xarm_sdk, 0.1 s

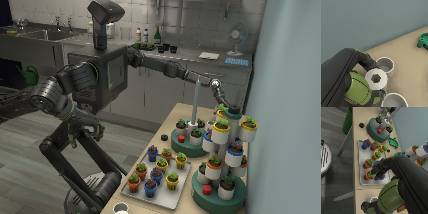R 220 -449 261, 0 -1 -100, 51 86 -1, 62, tips 15 8 124, 24 85 126, 7 86 125, -10 40 66, -21 39 59. L 638 254 67, -10 -52 -85, -98 19 0, 40, tips 15 -19 124, 24 -72 125, 6 -75 125, -10 -40 60, -21 -40 55. Base. Camera 649 -1027 734, -26 86 -44, 95 32 6
right.set_servo_cartesian([220.2, -449.4, 261.2, -179.4, 0.2, 149.5])
right.set_gripper_position(550)
right.move_thumb(15.0, 8.4, 124.5)
right.move_index(24.0, 85.3, 125.7)
right.move_middle(6.6, 85.8, 125.5)
right.move_ring(-9.6, 40.0, 65.8)
right.move_little(-21.1, 38.6, 59.1)
left.set_servo_cartesian([637.7, 254.4, 66.8, -179.7, -32.0, -101.0])
left.set_gripper_position(350)
left.move_thumb(14.9, -18.7, 124.4)
left.move_index(23.6, -71.9, 125.3)
left.move_middle(6.4, -74.6, 125.0)
left.move_ring(-9.7, -40.1, 60.2)
left.move_little(-21.1, -40.1, 54.5)
base.move(0.0, 0.0, 0.0)

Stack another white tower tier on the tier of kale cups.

right.set_servo_cartesian([220.2, -449.6, 261.3, -179.4, 0.2, 149.5])
right.set_gripper_position(551)
right.move_thumb(15.0, 8.7, 124.5)
right.move_index(23.9, 86.1, 125.6)
right.move_middle(6.6, 86.5, 125.4)
right.move_ring(-9.7, 39.8, 66.2)
right.move_little(-21.0, 38.9, 58.5)
left.set_servo_cartesian([638.0, 254.1, 70.3, -179.7, -32.0, -101.0])
left.set_gripper_position(221)
left.move_thumb(16.0, -37.9, 120.4)
left.move_index(22.6, -61.5, 123.2)
left.move_middle(6.1, -65.2, 122.8)
left.move_ring(-9.7, -40.7, 57.5)
left.move_little(-20.9, -40.2, 53.4)
base.move(-0.1, -0.1, 0.0)
